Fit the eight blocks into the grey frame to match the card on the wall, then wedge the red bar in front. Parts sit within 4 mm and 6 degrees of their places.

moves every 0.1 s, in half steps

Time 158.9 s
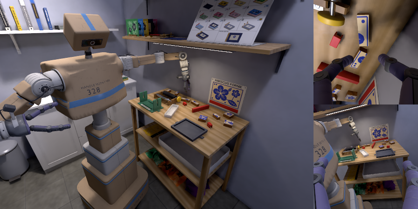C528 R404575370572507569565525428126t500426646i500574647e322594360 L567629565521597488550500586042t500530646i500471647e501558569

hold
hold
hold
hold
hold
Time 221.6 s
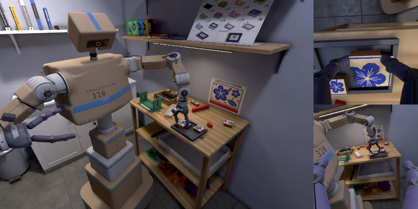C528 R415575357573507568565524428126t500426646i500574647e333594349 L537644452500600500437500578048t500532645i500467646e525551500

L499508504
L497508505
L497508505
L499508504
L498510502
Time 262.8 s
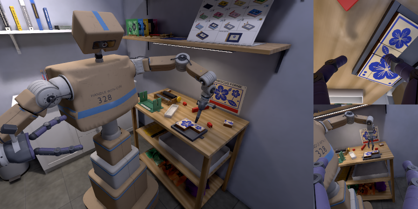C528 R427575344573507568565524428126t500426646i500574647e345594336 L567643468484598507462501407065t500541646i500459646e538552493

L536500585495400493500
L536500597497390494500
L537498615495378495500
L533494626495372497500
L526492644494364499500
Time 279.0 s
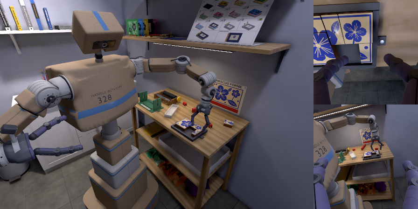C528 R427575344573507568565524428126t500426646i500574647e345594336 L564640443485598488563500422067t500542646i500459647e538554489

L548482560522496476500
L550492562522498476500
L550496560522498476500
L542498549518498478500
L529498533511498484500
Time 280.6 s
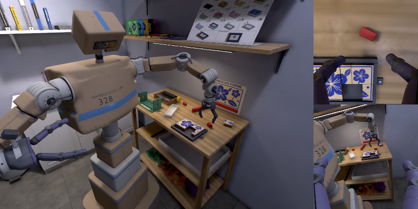C528 R433575338572507570566524429126t500426646i500574647e351594327 L582638458510599509567500425071t500544646i500456647e540550487

B535480520
B539478522
B543475525
B546474527
B546474527
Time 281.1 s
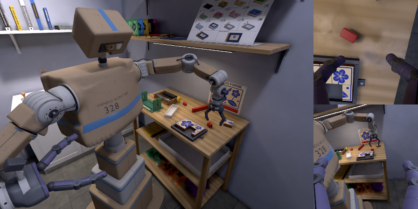C528 R453575317565507575572525435126t500426646i500574647e373594300 L591638450510599510573500431071t500544646i500456647e546550475

B547473526
B546474526
B542476524
B539478522
B535480520
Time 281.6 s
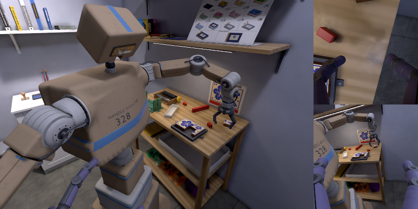C528 R477575296558507581578525442126t500426646i500574647e398594272 L602638441509599511579500438071t500544646i500456647e555550463

B529483517
B523486514
B516491509
B509495505
hold
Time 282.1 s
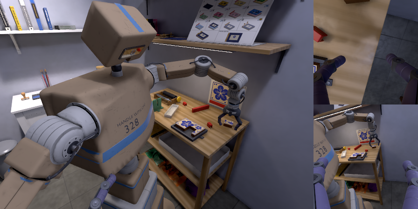C528 R489575288554507584580525446126t500426646i500574647e411594260 L607638438508599512581500442071t500544646i500456647e560550458

hold
hold
hold
hold
hold
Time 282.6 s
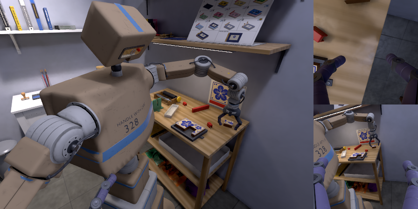C528 R489575288554507584580525446126t500426646i500574647e411594260 L607638438508599512581500442071t500544646i500456647e560550458

hold
L508500523509500494500
L520502543518498487500
L531504559525496481500
L535506567529496480500
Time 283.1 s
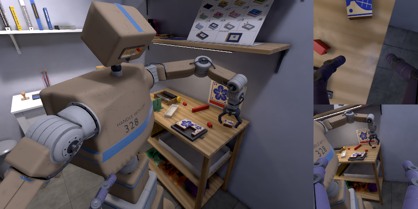C528 R489575288554507584580524446126t500426646i500574647e411594260 L611638445515596522582500443071t500544646i500456647e560551457

L538508572533496478500
L537508570533498478500
L531506559527498481500
L523502547520498486500
L511500526511498492500
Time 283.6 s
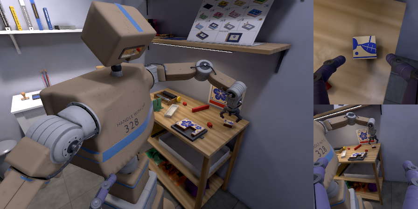C528 R489575288554507584580524446126t500426646i500574647e411594260 L621640462529584545584500445071t500544646i500456647e560555454

L502498510
hold
hold
L496516503t500499500i500501500
L497532505t500492499i500511499e501534496
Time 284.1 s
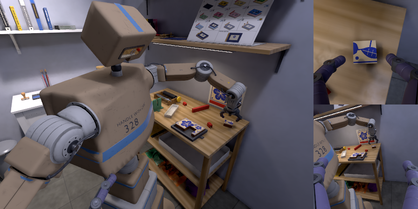C528 R488575288554507584580524446126t500426646i500574647e411594260 L622641463530583547584500446071t500544646i500456647e560556453

L497540505t500499500i500502500e499540496
L497538505t500489499i500516498e501538492
L496532503t500503500i500497500
L496526503
L496514503i500492501
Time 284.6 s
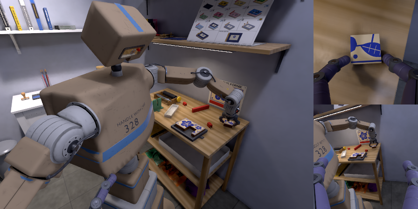C528 R489575288554507584580524446126t500426646i500574647e411594260 L621651464530583547584500446060t500539646i500463646e560565452

Lt500502500
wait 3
L498498502
Lt500495500i500505500
hold
Lt500495500i500505500
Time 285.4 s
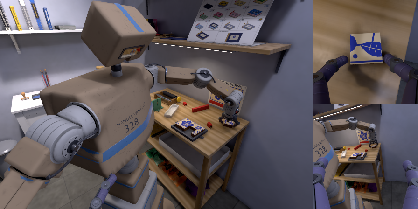C528 R489575288554507584580525446126t500426646i500574647e411594260 L621652464530583547584500446060t500538646i500462647e560565452

Lt500495500i500505500
Lt500495500i500505500
Lt500495500i500505500
Lt500494499i500509498
Lt500481495i500529491
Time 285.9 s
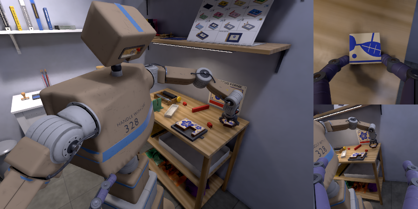C528 R489575288554507584580524446126t500426646i500574647e411594260 L621652464530583547584500446051t500534646i500466647e560565452

Lt500469489i500545480
Lt500466487i500549477
L496482501t500465486i500549476
L493454497500502500500
L482434481500506500500
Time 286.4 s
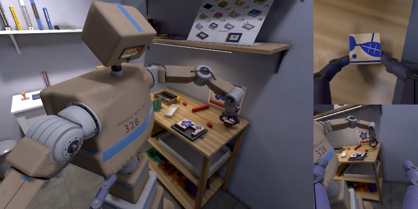C528 R489575288554507584580525446126t500426646i500574647e411594260 L621646463531583546583500445048t500532645i500467646e560562454

L466430457500510500500
L450446436500510500500
L441468421500510500500e500462467
L437486414500510502500e500462443
L433494411500510502500e498466431
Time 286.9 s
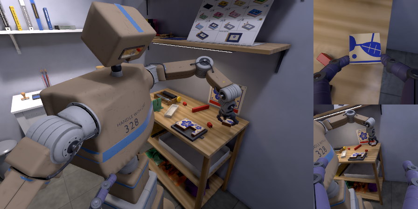C528 R489575288554507584580524446126t500426646i500574647e411594260 L607636443536583543577500437048t500532645i500467646e560550452

L439498422500510502500e494472436
L450500440500508500500e494482444
L469498463
hold
L496500499500500502500
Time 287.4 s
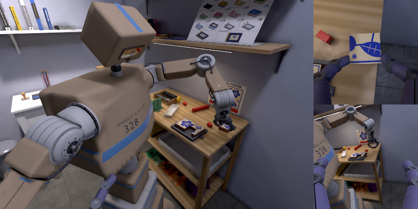C528 R489575288554507584580525446126t500426646i500574647e411594260 L598637432538583542574500433048t500532645i500467646e559545441

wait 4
L500496502
hold
hold
hold
B497502500
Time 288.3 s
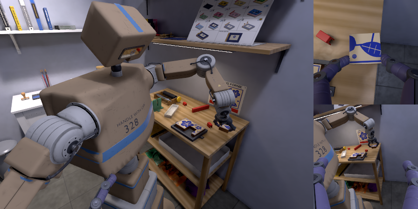C528 R489575288554507584580525446126t500426646i500574647e411594260 L599637432537583542574500433048t500532645i500467646e559545441

B489507500
B477514500
B465521499
B456526499
B451530500
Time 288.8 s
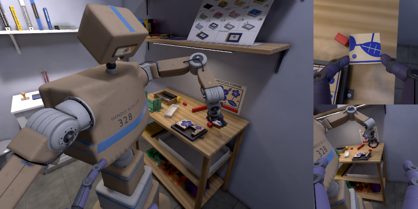C528 R478575301555507584580524446126t500426646i500574647e401595273 L589636444538583542574500433048t500532645i500467646e549545454

B448532500
L502500500 B448532499
B452529499
B458525499
B469519500
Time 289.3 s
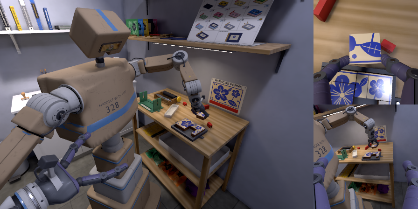C528 R461574323555507583580524445126t500426646i500574647e383594296 L572637466538583542574500433048t500532645i500467646e531546476

B481512500
hold
hold
hold
hold
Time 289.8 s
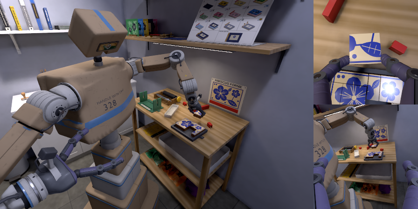C528 R458575328555507583580525445126t500426646i500574647e380594301 L568637472537583542574500433048t500532645i500467646e528546481

hold
hold
hold
hold
hold
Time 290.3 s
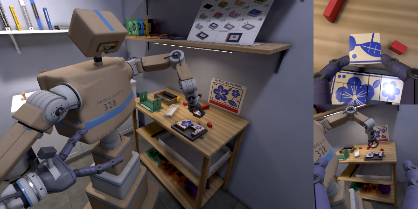C528 R457575329555507583580525445126t500426646i500574647e380594301 L568637472538583542574500433048t500532645i500467646e528546481

hold
L485500484500502500500e496496480
L469502463500506500500e491488463
L455502445500508500500e488492445
L445504433500510500500e481490432
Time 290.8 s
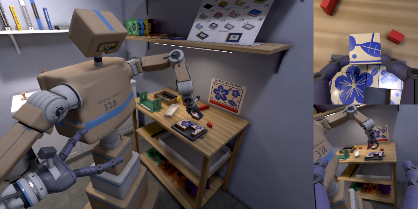C528 R457575329555507583580525445126t500426646i500574647e380594301 L562637465539583540572500430048t500532645i500467646e526544474

L443504431500510500500e479496431
L443506431500510500500e472494428
L443508431500510500500e468498425
L445510435500510500500e467504431
L458514449498508502500
